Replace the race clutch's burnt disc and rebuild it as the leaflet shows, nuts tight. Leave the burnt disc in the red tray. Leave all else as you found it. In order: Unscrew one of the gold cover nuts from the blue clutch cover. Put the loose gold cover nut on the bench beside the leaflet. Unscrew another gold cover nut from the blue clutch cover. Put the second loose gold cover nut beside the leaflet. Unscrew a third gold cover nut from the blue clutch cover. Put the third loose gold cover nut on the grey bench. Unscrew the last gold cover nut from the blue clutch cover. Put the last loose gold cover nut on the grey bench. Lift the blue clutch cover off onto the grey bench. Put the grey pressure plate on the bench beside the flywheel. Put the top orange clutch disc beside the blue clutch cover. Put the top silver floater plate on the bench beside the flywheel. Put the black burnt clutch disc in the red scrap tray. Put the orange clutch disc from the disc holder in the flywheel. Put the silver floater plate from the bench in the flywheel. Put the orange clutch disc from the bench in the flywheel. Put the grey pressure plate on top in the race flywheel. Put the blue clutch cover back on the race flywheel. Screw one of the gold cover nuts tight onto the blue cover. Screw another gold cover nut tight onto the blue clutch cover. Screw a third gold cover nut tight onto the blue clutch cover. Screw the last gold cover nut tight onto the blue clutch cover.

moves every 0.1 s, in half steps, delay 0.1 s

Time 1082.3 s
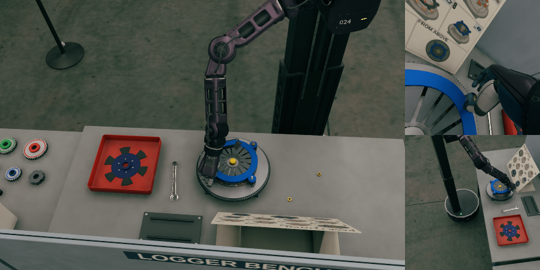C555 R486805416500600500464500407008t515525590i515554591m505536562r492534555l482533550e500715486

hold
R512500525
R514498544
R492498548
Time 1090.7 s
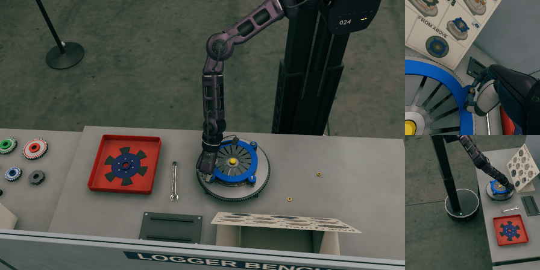C555 R484805419500600500464500407009t514524590i515554592m506536562r492534555l482533550e498712487

R501468504
R503470503
hold
hold
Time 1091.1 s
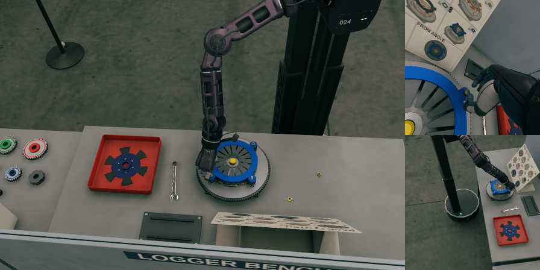C555 R484799419500600500464500407009t514524590i515554592m506536562r492534555l482533550e496707487

R503498501
hold
Rt500496500i500504499
R503490501
R507480502
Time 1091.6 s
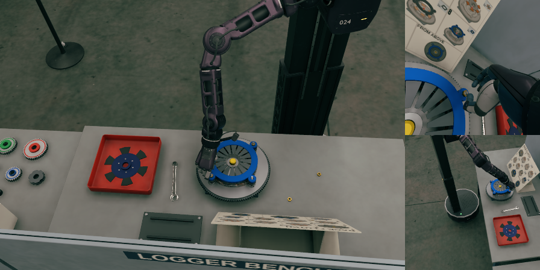C555 R484799419500600500464500407011t514522590i515556591m506536562r492534555l482533550e496706487

R543480501
R586488502500502500500
R618496501
R625498502500502500500
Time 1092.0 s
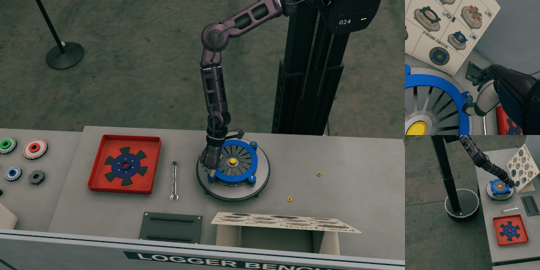C555 R491796419500600500464500407014t514520590i515558591m506536562r492534555l482533550e495704488

R622498501500502500500
R624498500
R624498500500502500500e523536476
R624498500500502500500
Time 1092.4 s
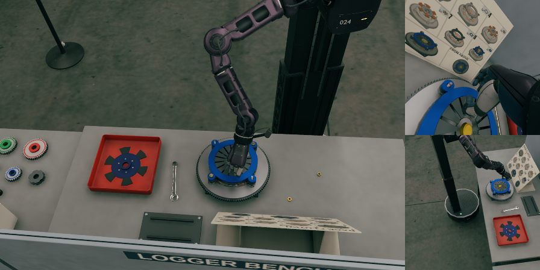C555 R518796419500600500462500407014t514520590i515558591m506536562r492534555l482533550e498711486

R618504496500502500500
R610514493500504500500
R593532480
R574552470500504500500
